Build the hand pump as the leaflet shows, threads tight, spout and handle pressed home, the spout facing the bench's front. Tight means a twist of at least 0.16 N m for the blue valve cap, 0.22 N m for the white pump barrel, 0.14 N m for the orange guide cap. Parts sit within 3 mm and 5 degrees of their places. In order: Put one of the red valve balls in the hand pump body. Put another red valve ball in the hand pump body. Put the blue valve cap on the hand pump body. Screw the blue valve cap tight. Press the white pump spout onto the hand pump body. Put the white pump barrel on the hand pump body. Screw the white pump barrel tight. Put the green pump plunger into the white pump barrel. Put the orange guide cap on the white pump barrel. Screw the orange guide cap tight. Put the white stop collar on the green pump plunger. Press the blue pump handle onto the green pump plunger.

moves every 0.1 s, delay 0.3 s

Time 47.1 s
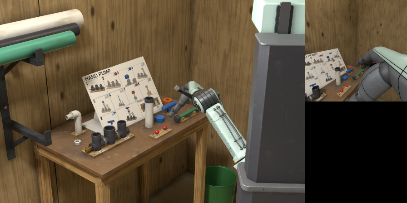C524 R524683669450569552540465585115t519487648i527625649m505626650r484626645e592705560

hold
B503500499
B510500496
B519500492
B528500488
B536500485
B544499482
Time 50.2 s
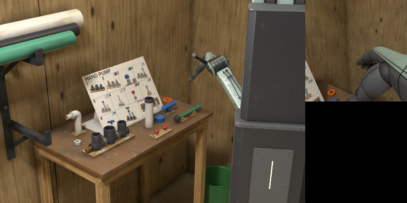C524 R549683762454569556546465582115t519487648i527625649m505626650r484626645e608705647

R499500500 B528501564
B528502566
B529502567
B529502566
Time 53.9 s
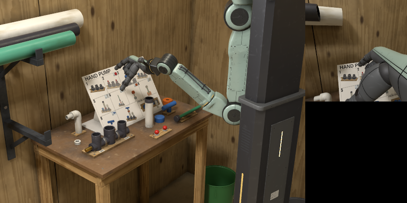C524 R463680734428569510478465591083t520487647i520625648m508553589r487549580e584703691

R500480500e500480500
R500481500e501480500
R500484500e503480499
R501492500e505485499
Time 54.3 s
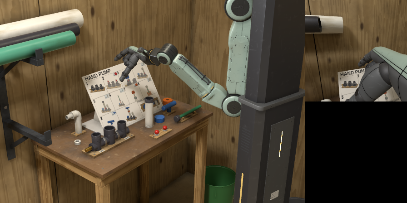C524 R463669734428569510478465591083t520487647i520625648m508553589r487549580e583694691

hold
hold
hold
hold
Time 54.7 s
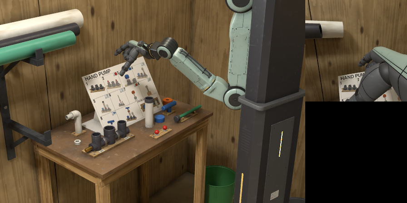C524 R463664734428569510478465591083t520487647i520625648m508553589r487549580e584686691

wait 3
R504497501500502500500t500502501i500492502
R509496501499504500500t500505501i500488502
R517500501498508499500t500508501i500486501
R524506502497512499500t500511501i500488500
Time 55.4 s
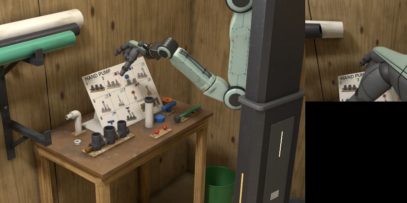C524 R463664734428569510479465591083t520487647i520625648m508553589r487549580e584686691

R528517501496514499500t500510501i500490500
R529527500495516498500t500507499i500490500
R527535499495518498500t500505498i500489500
R523540497496518498500t500507499i500489500
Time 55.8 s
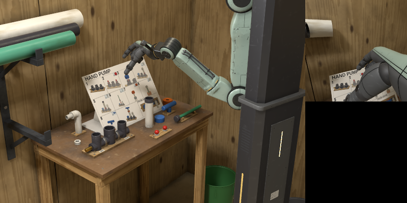C524 R472665735431570517492468594063t520498650i520608650m508553589r487549580e587686690

R521542495496517499500t500509500i500489500
R520542494495517499500t500510500i500489500
R520542494495517499500t500511500i500495500
R520542494494517499500t500511500i500495500
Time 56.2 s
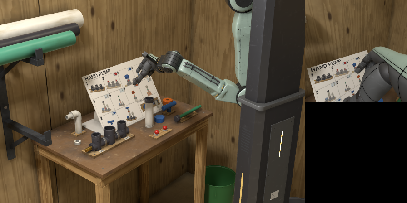C524 R483681735438573530516475595048t520506648i520594650m508553589r487549580e595685691

R519541494494517500500t500511500
R519541494494517500500t500511500
R519542493494517500500t500511498i501487497m500500499r500500498
R518542494494517500500t500499500i500499500m500500501r499500500
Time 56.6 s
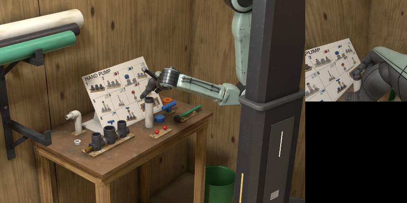C524 R493700733447575539541482590031t520519649i520586650m508552589r487549580e597685693

R518542494493517500500t500499500m500500501
R518541495492516501500t500502500i500499500m500500501
R515538496493514502500t502524494i503478493m500500497r500500497
R512533498494512501500t500500501i499502500m500500499r501500500
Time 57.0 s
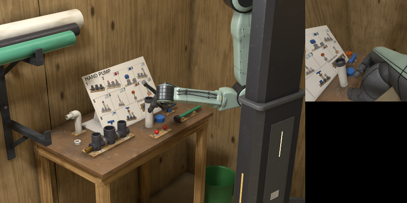C524 R502719730457578546563490577020t520527648i521580649m508552589r486549579e595685693

R508523499495509500500t499495502m500500501
R504514500497505500500m500500502
R501506500498502500500
Rt500499500
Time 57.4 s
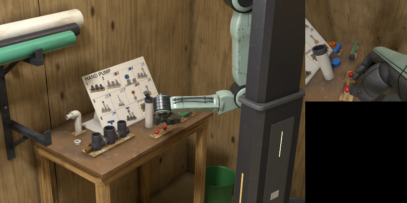C524 R508735729464581547578498562008t520536647i521574648m508552588r487549579e592685693

R500500500
hold
hold
R499503502
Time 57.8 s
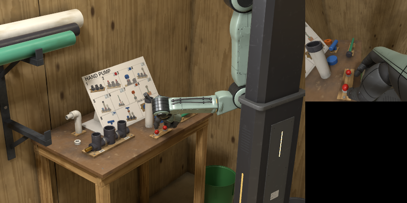C524 R509738729466582546580500560020t519529649i520583650m508552590r487549580e591685692

R497508505
R494514508
R493519511
R493519511
R494516509
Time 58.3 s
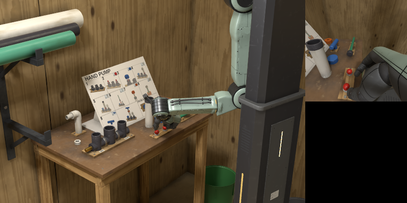C524 R508740730466582546580500560020t519529649i520583650m508552590r487549580e590685692

R496510505
R498504502
R499501501
hold
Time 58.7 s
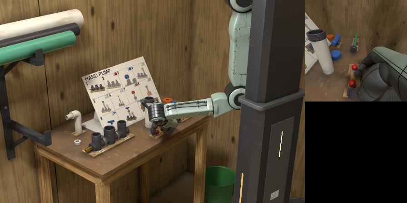C524 R505748735466582546580500560020t519529649i520583650m508552590r487549580e586686691

hold
hold
R500500500500499500500t500505500i500498501
R500501500t500506500i500496501
Rt500506500i500495500
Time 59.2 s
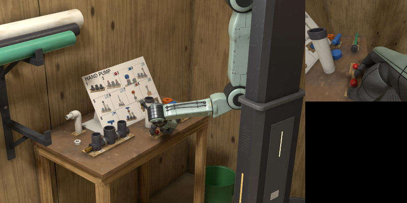C524 R504749735466582546580500560020t519529649i520583650m508552590r487549580e585686691

R500500500500501500500t500505500i501493500
R499500500t500505500i501493500
R499501500500500500500t500505500i501494500
Rt500500499i501493500
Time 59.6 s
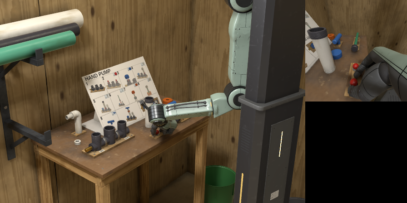C524 R505749735465582546580500561012t519535649i520580650m508552590r487549580e586686691

Rt501504499i501495499
R500501501t501509498i501490497m500500497r500500497
Rt501514496i502487495m500499496
R499498500t501514496r500500496
